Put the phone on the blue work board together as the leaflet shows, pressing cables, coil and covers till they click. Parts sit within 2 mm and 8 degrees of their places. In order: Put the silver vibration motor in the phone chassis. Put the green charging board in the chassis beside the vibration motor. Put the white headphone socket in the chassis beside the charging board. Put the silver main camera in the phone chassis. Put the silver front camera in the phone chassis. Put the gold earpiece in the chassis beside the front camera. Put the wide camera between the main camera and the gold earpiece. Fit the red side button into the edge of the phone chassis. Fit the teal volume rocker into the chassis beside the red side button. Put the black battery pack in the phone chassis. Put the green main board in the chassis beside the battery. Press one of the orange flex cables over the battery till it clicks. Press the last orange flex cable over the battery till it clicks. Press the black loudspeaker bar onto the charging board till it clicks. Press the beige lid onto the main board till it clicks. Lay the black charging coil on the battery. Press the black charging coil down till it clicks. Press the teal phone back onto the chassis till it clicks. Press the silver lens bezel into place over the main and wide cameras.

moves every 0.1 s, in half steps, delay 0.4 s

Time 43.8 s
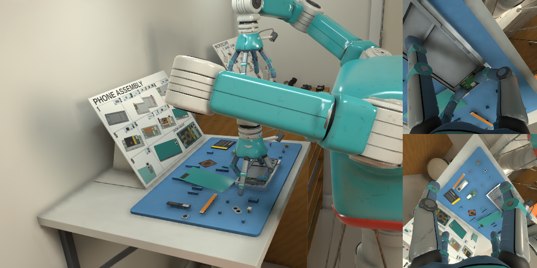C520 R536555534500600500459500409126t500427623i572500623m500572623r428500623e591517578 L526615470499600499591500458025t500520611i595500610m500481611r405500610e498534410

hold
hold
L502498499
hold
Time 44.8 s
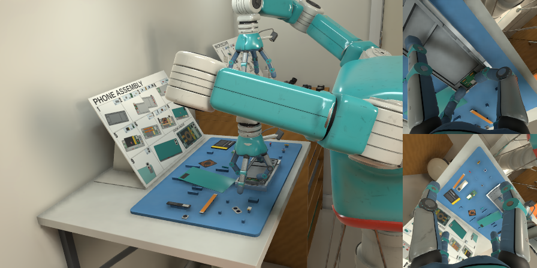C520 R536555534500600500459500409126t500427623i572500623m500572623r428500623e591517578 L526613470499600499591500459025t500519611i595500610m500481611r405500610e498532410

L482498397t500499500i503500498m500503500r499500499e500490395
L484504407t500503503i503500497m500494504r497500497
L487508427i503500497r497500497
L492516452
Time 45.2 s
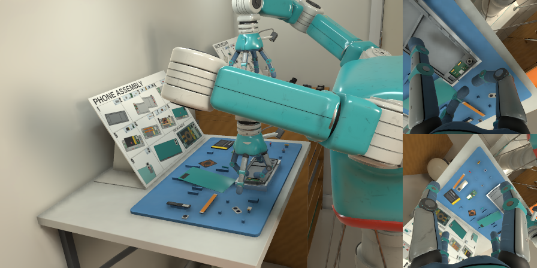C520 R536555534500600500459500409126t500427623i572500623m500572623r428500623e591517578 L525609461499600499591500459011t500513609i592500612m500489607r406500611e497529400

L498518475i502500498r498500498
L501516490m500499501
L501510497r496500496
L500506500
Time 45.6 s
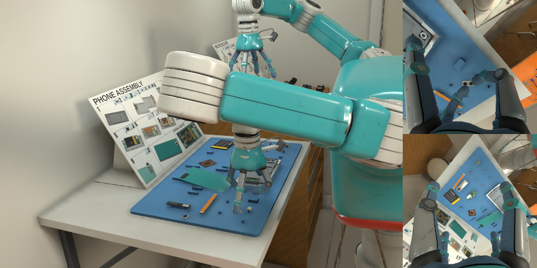C520 R536555534500600500459500409126t500427623i572500623m500572623r428500623e591517578 L521611440500600499591500459015t500515611i595500610m500487610r408500612e498530377

L500502500
L502500499
hold
hold
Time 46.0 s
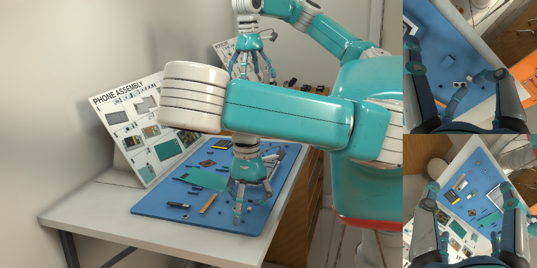C520 R536555534500600500459500409126t500427623i572500623m500572623r428500623e591517578 L521614438500600499591500459017t500515611i596500608m500485611r408500613e498532377

hold
L500502500
L500506500
L502508499
L502508499
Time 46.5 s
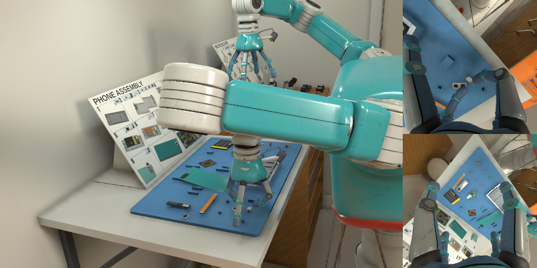C520 R536555534500600500459500409126t500427623i572500623m500572623r428500623e591517578 L521615438500600499591500459017t500515611i596500608m500485611r408500612e498532377

L502506499
L501502502500500500500
hold
L502498499
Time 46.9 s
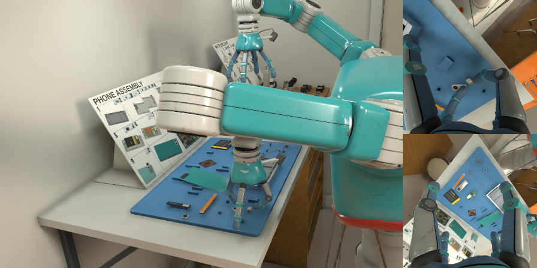C520 R536555534500600500459500409126t500427623i572500623m500572623r428500623e591517578 L521617438500600499591500459017t500515611i596500608m500485611r408500612e497533377

hold
hold
Lt500496500m500504500
Lt500495500m500505500
Lt500495500m500505500
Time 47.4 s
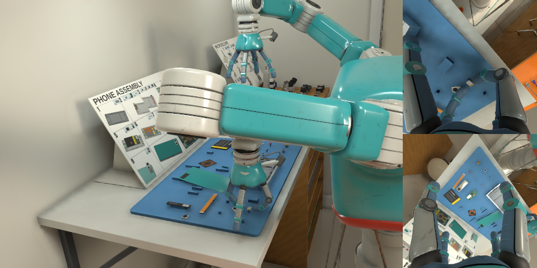C520 R536555534500600500459500409126t500427623i572500623m500572623r428500623e591517578 L521618438500600499591500459017t500515611i596500608m500485611r408500612e497534378

Lt500495500m500505500
Lt500495500m500505500
Lt500495500m500505500
Lt500500499m500501499
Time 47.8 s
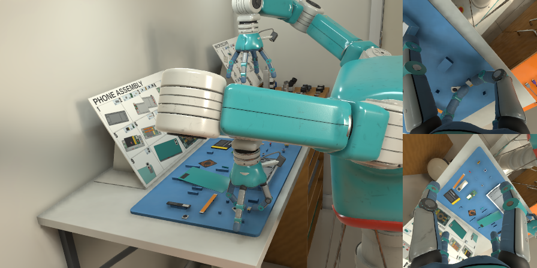C520 R536555534500600500459500409126t500427623i572500623m500572623r428500623e591517578 L521618438500600499591500459010t500512611i596500608m500488611r408500612e497534378

Lt500499498i498500502m500503497r497500498
Lr498500498
Lt500497499i497500503m500503498r499500499
Li496500504m500503499
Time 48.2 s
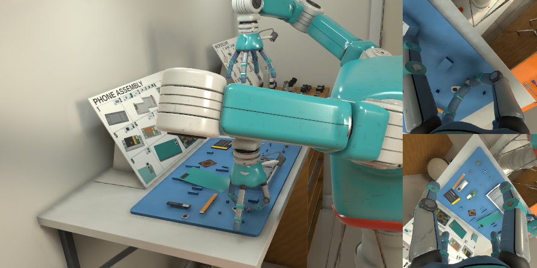C520 R536555534500600500459500409126t500427623i572500623m500572623r428500623e591517578 L521617438500600499591500459003t500508612i596500608m500491612r408500612e497534378

Li496500503r503500502
hold
L500498500t500498499i499500500r503500502
L500492500
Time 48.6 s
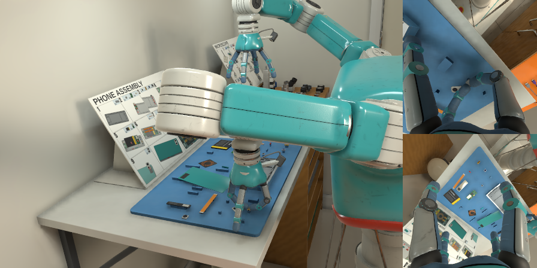C520 R536555534500600500459500409126t500427623i572500623m500572623r428500623e591517578 L521618438500600499591500459003t500508611i594500611m500491611r406500611e497534378

L500482500
L502470499
L502464503
L503466522
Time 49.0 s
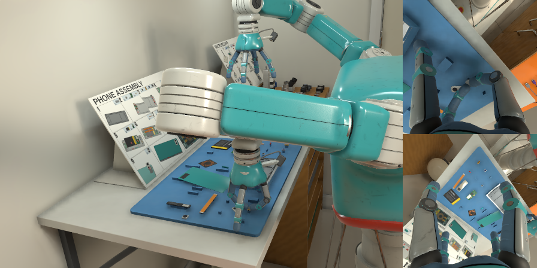C520 R536555534500600500459500409126t500427623i572500623m500572623r428500623e591517578 L521617438500600499591500459003t500508612i588500615m500491612r410500613e497534378

L502472547e500478543
L501480571
L502486590
L504494596
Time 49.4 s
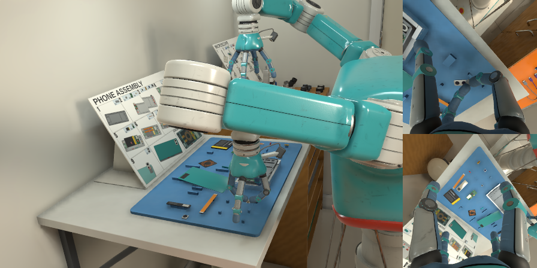C520 R536555534500600500459500409126t500427623i572500623m500572623r428500623e591517578 L521612439500600499591500459003t500508612i588500615m500491612r410500613e498531376

L503500592
L503504577
L503508555
L502512532
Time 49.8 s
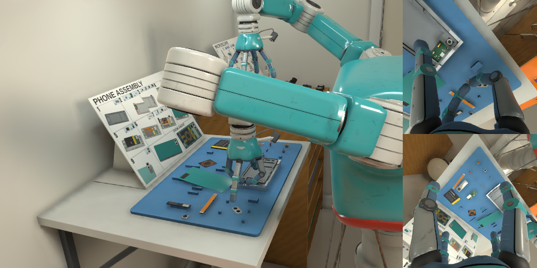C520 R536555534500600500459500409126t500427623i572500623m500572623r428500623e591517578 L521608455500600499591500459003t500508612i588500615m500491612r410500613e497528390

L501514516
L502512506
L501510502
hold
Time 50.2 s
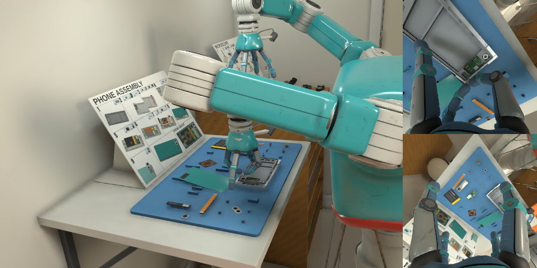C520 R536555534500600500459500409126t500427623i572500623m500572623r428500623e591517578 L521610471499600498591500459003t500508612i588500615m500491612r410500613e498532408

L502502499
Le502496503
hold
hold
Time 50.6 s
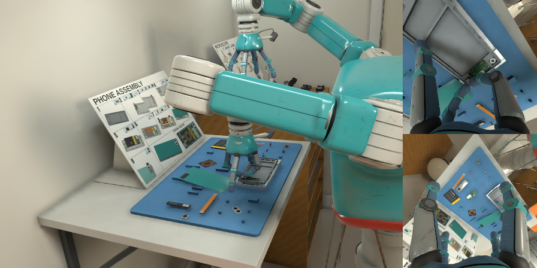C520 R536555534500600500459500409126t500427623i572500623m500572623r428500623e591517578 L521613472499600499591500459003t500508612i588500615m500491612r410500613e498534409

hold
L502498499
L501500497
L501502497
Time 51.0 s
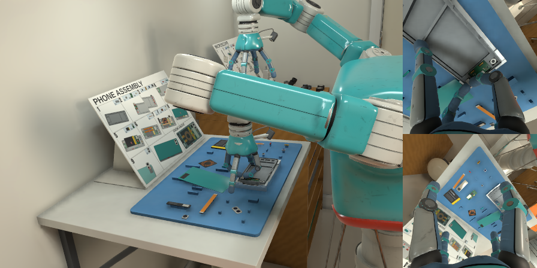C520 R536555534500600500459500409126t500427623i572500623m500572623r428500623e591517578 L521613472499600499591500459003t500508612i588500615m500491612r410500613e498533409

hold
hold
hold
L503498501
L502500499
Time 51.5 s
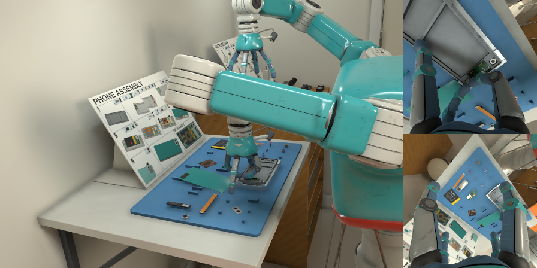C520 R536555534500600500459500409126t500427623i572500623m500572623r428500623e591517578 L520614471499600499591500459003t500508612i588500615m500491612r410500613e498533409

hold
hold
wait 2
Lt500499499i502500498m500502499
Lt500499500i501500500m500501500
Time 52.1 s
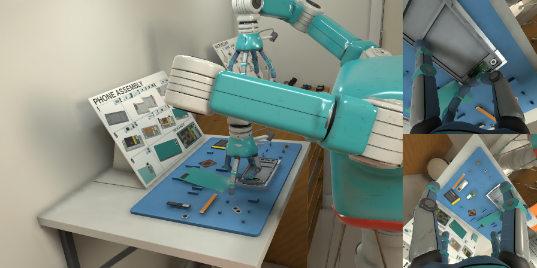C520 R536555534500600500459500409126t500427623i572500623m500572623r428500623e591517578 L521614471499600499591500459003t500508612i588500615m500491612r410500613e498534409

Lt500502500m500498500
Lt500503500m500497500
Lt500505500m500495500
Lt500508500i502500498m500491500r498500499
Lt500510500i505500496m500487500r496500497
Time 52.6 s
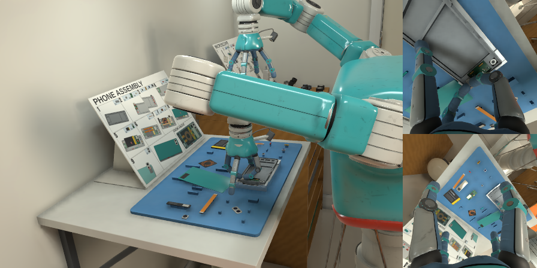C520 R536555534500600500459500409126t500427623i572500623m500572623r428500623e591517578 L521614471499600499591500459003t500508612i588500616m500491612r410500613e498534409

Lt500507499i506500495r496500497
Li506500495m500495500r496500497
Lm500499500
Lm500502500
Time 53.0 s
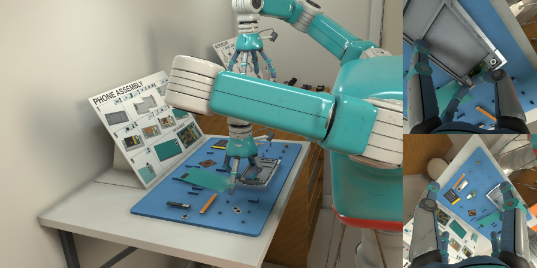C520 R536555534500600500459500409126t500427623i572500623m500572623r428500623e591517578 L521614471499600499591500459014t500514612i589500614m500486611r409500612e498534409

hold
Li501500499
hold
hold
L500494500t500495500m500505500
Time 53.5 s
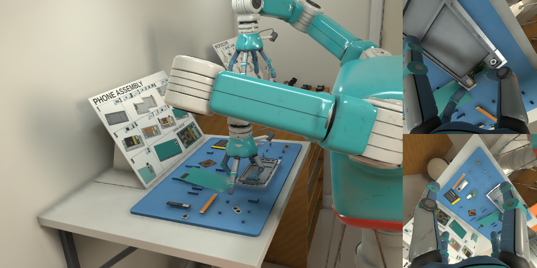C520 R536555534500600500459500409126t500427623i572500623m500572623r428500623e591517578 L521614471499600499591500459027t500520611i595500609m500479611r404500609e498534409

L502490499
L499490496m500505500
L497494492t500496500m500505500
L497496492t500496500m500505500
Lt500496500m500505500
Lt500496500m500506499
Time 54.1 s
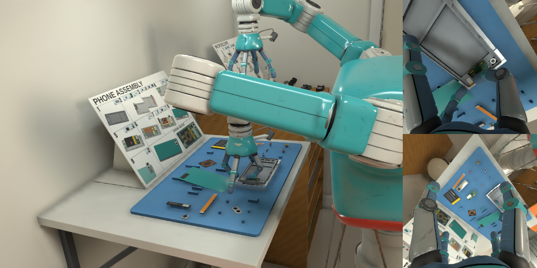C520 R536555534500600500459500409126t500427623i572500623m500572623r428500623e591517578 L520613471499600499591500459018t500516611i596500608m500484611r404500609e498533409

Lt500496500m500506499
Lt500496500m500505500
Lt500495500m500505500
Lt500495500m500504500
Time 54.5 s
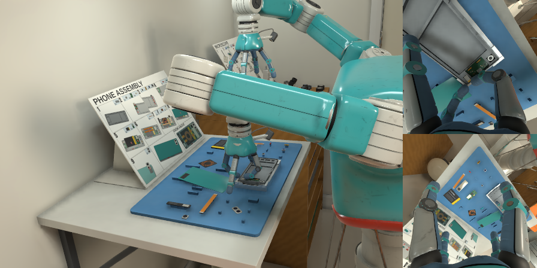C520 R536555534500600500459500409126t500427623i572500623m500572623r428500623e591517578 L520613470499600499591500459009t500511611i596500608m500489612r404500609e497533408

Lt500499500m500502499
Lt500498498i497500502m500505497r502500501
Lt500498498i496500503r503500503
Lt500497498i496500503r503500503
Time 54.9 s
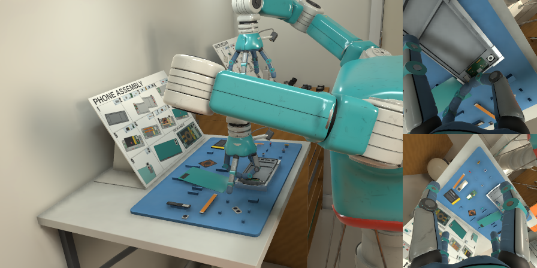C520 R536555534500600500459500409126t500427623i572500623m500572623r428500623e591517578 L520613470499600499591500459000t500506611i596500608m500494612r404500609e497533408

Lr505500504
Li498500502r504500503
L502498499i498500502r502500502
L502502499i498500502
L502504499t500498498i496500503
L502504499i496500503m500503497
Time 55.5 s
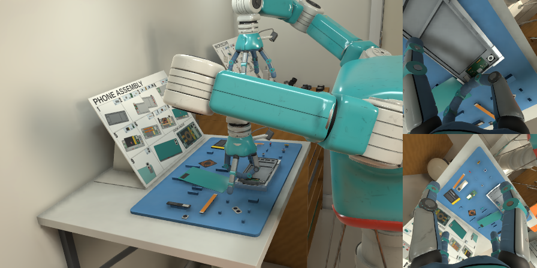C520 R536555534500600500459500409126t500427623i572500623m500572623r428500623e591517578 L520613470499600499591500459000t500505611i592500611m500496611r409500613e497533408

L500502500i496500503
L501502502t500499499
Lm500503498
L503500501
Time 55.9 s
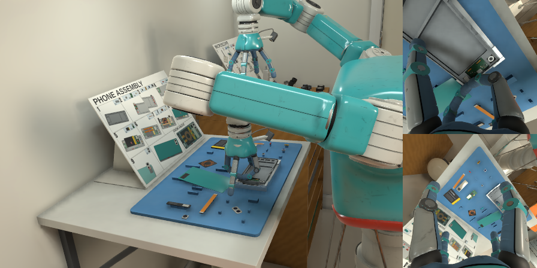C520 R536555534500600500459500409126t500427623i572500623m500572623r428500623e591517578 L520614470499600499591500459000t500505611i589500614m500496611r411500614e497533408

L503500501t500498499
L503494501
L503490501m500504498
L503488501
L502490499
L502492499
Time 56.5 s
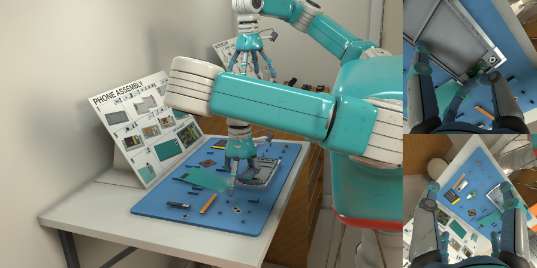C520 R536555534500600500459500409126t500427623i572500623m500572623r428500623e591517578 L520615470499600499591500459000t500505610i587500616m500496610r410500614e497534408

hold
hold
hold
Lt500499499i501500499m500502498
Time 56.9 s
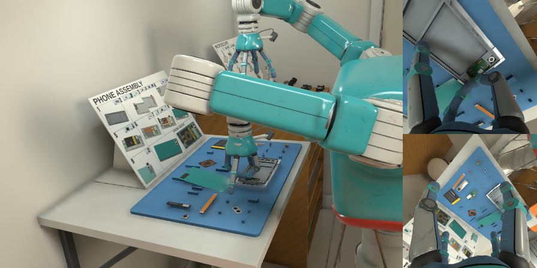C520 R536555534500600500459500409126t500427623i572500623m500572623r428500623e591517578 L520613471499600499591500459000t500506611i586500616m500496611r410500614e497533408

Lt500504500i505500497m500496500r497500497
Lt500510501i509500493m500489500
Lt500511500i509500493m500487500
hold
Lr496500497
Lt500502500
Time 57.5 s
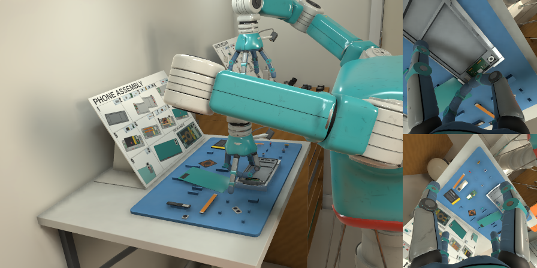C520 R536555534500600500459500409126t500427623i572500623m500572623r428500623e591517578 L520613471499600499591500459000t500507611i589500614m500494611r410500614e497533408

hold
Lr497500497
Lr497500497
Lr497500497
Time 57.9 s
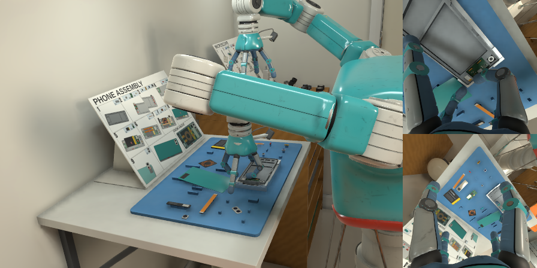C520 R536555534500600500459500409126t500427623i572500623m500572623r428500623e591517578 L520613471499600499591500459021t500517611i596500609m500483611r409500613e497533408

Lr496500496
hold
R503492505 L497492495
R504484517 L491482489
R507480539 L475476476
R513482566 L454480459500502500500
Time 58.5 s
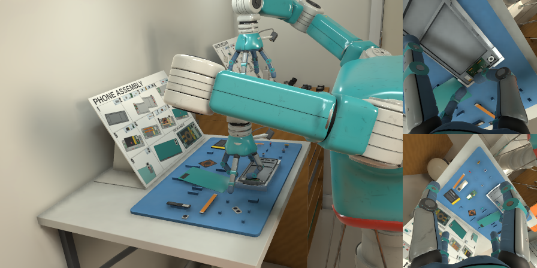C520 R536555534500600500459500409126t500427623i572500623m500572623r428500623e591517578 L520613471499600499591500459022t500518611i596500609m500482611r408500612e497533408

R516488585 L433484442500504500500e494496425
R516494593 L423490431500504500500e497496416
R517500587 L421494428500504500500
R514506568 L421498428500504500500
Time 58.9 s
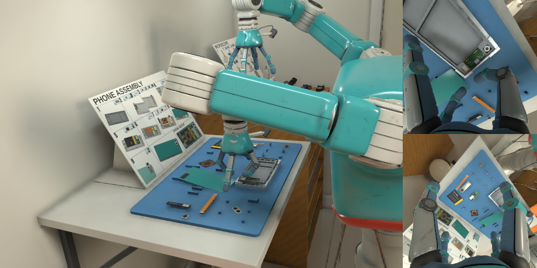C520 R537552540500600500459500409126t500427623i572500623m500572623r428500623e593517579 L516610467499600499591500458022t500518611i596500609m500482611r408500612e497532404

R509508549 L419502429498504501500
R505510530 L423506434498504501500
R504508514 L437512445500504500500
L456516459
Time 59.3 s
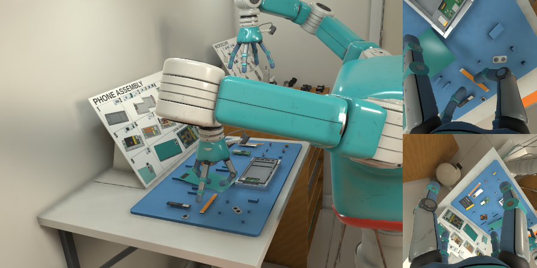C520 R540552561500600499459500409126t500427623i572500623m500572623r428500623e604521586 L498608450500600499589500455022t500518611i596500609m500482611r408500612e497532382

L475520476
L492522491e498506501
L499520498
L503514501
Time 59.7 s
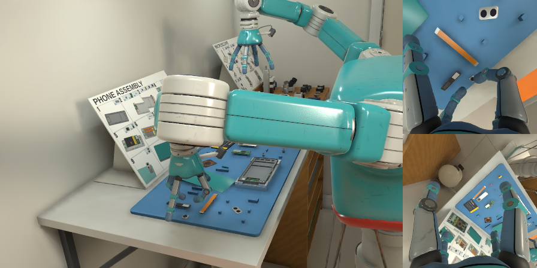C520 R540554565500600500459500409126t500427623i572500623m500572623r428500623e606523587 L484611438500600499588499453022t500518611i596500609m500482611r408500612e498536371

L503508501
hold
L500500500
hold
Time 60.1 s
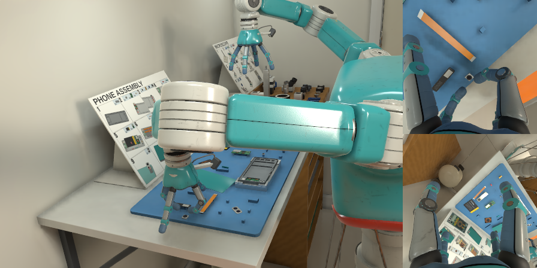C520 R540554565500600500459500409126t500427623i572500623m500572623r428500623e606523587 L483616437500600499588499453022t500518611i596500609m500482611r408500612e498537371

L502498499
hold
hold
L502502499
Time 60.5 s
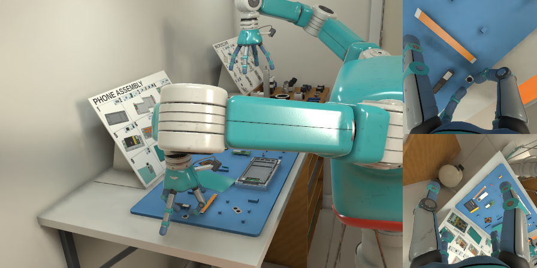C520 R540554565500600500459500409126t500427623i572500623m500572623r428500623e606523587 L483617437500600499588499453022t500518611i596500609m500482611r408500612e497538371

L500506500500502500500
L500508500
L502508499
L502506499
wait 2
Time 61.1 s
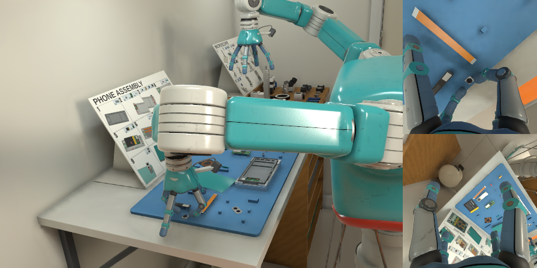C520 R540554565500600500459500409126t500427623i572500623m500572623r428500623e606523587 L483618437500600499588499452022t500518611i596500609m500482611r408500612e497538372

L502498499
hold
hold
Lt500496500m500504500
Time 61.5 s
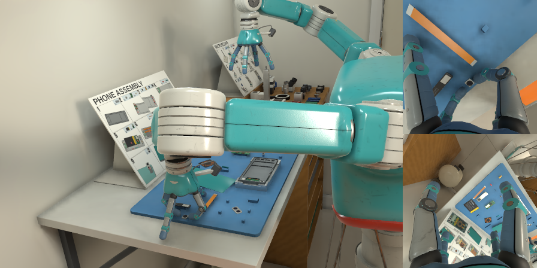C520 R540554565500600500459500409126t500427623i572500623m500572623r428500623e606523587 L483620437500600499588499452022t500518611i596500609m500482611r408500612e497539372

Lt500495500m500505500
hold
Lt500496500m500505500
Lt500496500m500505500
Lt500496500m500505500
Lt500495500m500505500
Lt500499499m500502499
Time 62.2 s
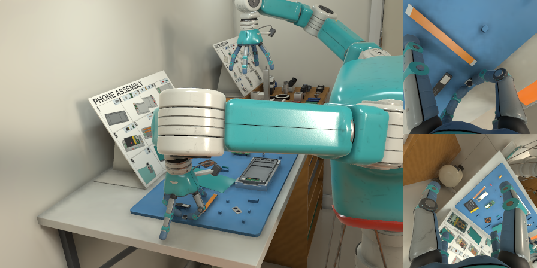C520 R540554565500600500459500409126t500427623i572500623m500572623r428500623e606523587 L483620437500600499588499452014t500514611i596500609m500486611r408500612e497539372

Li498500501m500503497r497500498
Li497500502r498500498
Li496500503m500502498r499500499
L503498501
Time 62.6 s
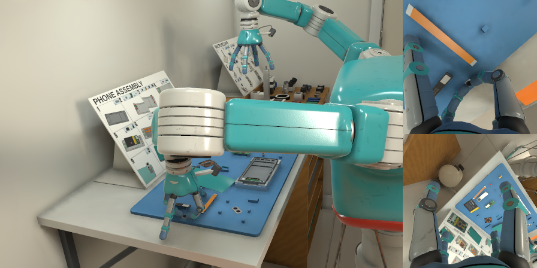C520 R540554565500600500459500409126t500427623i572500623m500572623r428500623e606523587 L483619437500600499588499452008t500511612i596500609m500489612r408500612e497539372

Li498500502r503500502
hold
Li498500502r503500502
L502492499
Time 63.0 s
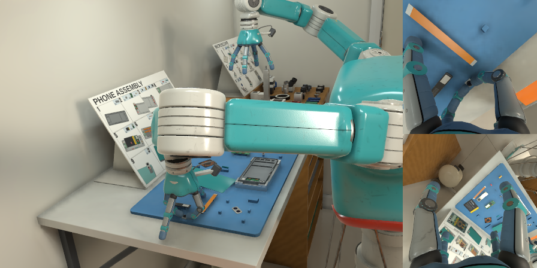C520 R540554565500600500459500409126t500427623i572500623m500572623r428500623e606523587 L483620437500600499588499452008t500511611i593500611m500490611r407500611e497539372

L502484499
L502472499
L502460499
L507454507
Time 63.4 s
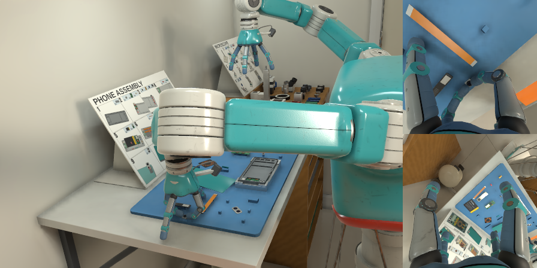C520 R540554565500600500459500409126t500427623i572500623m500572623r428500623e606523587 L483620437500600499588499452008t500511611i592500612m500490611r410500613e497539372

L520458523
L536468543498498501500
L554474563e494480559
L565480577500498500500e494480571
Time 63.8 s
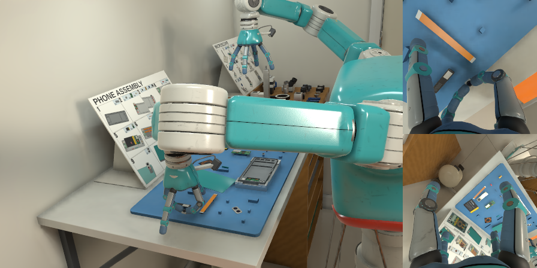C520 R540554565500600500459500409126t500427623i572500623m500572623r428500623e606523587 L483615437500600499588499452008t500511611i590500614m500490611r410500613e498537371

L571486582e495488580
L572490584502496499500e499492585
L570492583
L570494583500498500500
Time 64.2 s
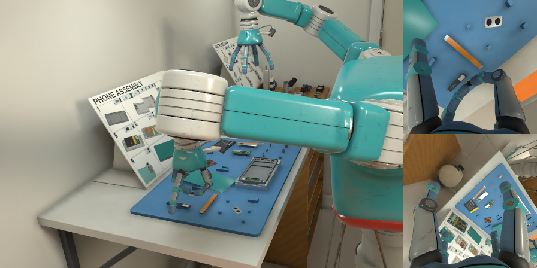C520 R540554565500600500459500409126t500427623i572500623m500572623r428500623e606523587 L490608446500600498588500453008t500511611i590500614m500490611r410500613e497533378

L571496582500498500500
L571498582500496500500
L571500582
L569504582502498499500e535502592
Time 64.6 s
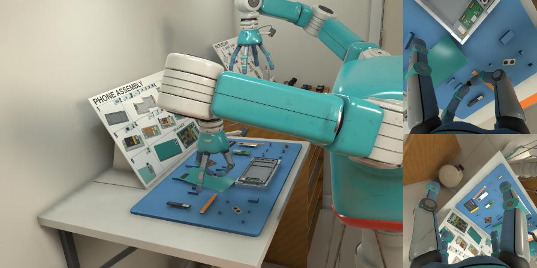C520 R540554565500600500459500409126t500427623i572500623m500572623r428500623e606523587 L504606464500600499589500455008t500511611i590500614m500490611r410500613e497531396

L569508582502498499500
L562510572
L553512558500498500500
L538514542
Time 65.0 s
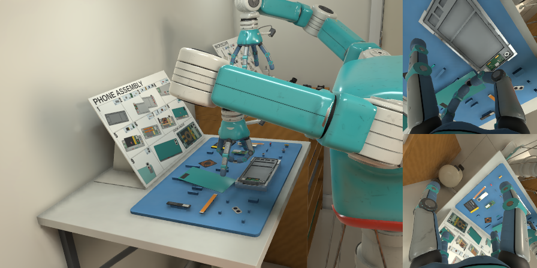C520 R540554565500600500459500409126t500427623i572500623m500572623r428500623e606523587 L520606485500600498590500457008t500511611i590500614m500490611r410500613e503531422

L521518524
L509516511
L504512502
L503506501
